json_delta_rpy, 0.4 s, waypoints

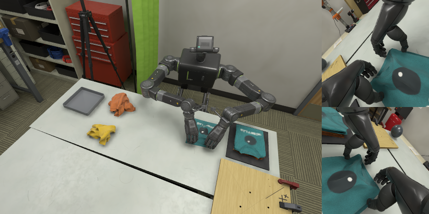R 598 51 40, -7 0 -100, 87 49 -6, 56, tips 15 12 124, 20 82 125, 4 83 126, -12 83 122, -27 85 109. L 601 167 39, -7 0 -100, -86 51 6, 56, tips 15 -11 124, 21 -83 125, 4 -82 125, -13 -83 121, -28 -85 109. Base. Camera 1304 6 1026, -66 -16 -73, -25 97 2

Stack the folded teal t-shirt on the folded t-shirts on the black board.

{"right": {"position": {"x": -10.6, "y": -0.1, "z": 5.3}, "rotation": {"roll": -0.3, "pitch": -1.0, "yaw": 0.0}, "thumb": {"thumb_x": 0.1, "thumb_y": 0.0, "thumb_z": 0.0}, "index": {"index_x": -0.2, "index_y": 0.8, "index_z": 0.0}, "middle": {"middle_x": 0.0, "middle_y": 0.3, "middle_z": 0.0}, "ring": {"ring_x": -0.5, "ring_y": -0.8, "ring_z": 0.0}, "little": {"little_x": 0.1, "little_y": 0.0, "little_z": 0.0}}, "left": {"position": {"x": -10.0, "y": 0.3, "z": 5.0}, "rotation": {"roll": 0.2, "pitch": -0.9, "yaw": 0.0}, "thumb": {"thumb_x": 0.4, "thumb_y": 0.7, "thumb_z": -0.6}, "index": {"index_x": -0.2, "index_y": 0.1, "index_z": -0.1}, "middle": {"middle_x": 0.0, "middle_y": -0.2, "middle_z": 0.0}, "ring": {"ring_x": 0.6, "ring_y": -0.1, "ring_z": -0.2}, "little": {"little_x": 0.1, "little_y": -0.1, "little_z": 0.0}}, "base": {"forward": 0.1, "left": -0.2, "turn_left": 0.0}}
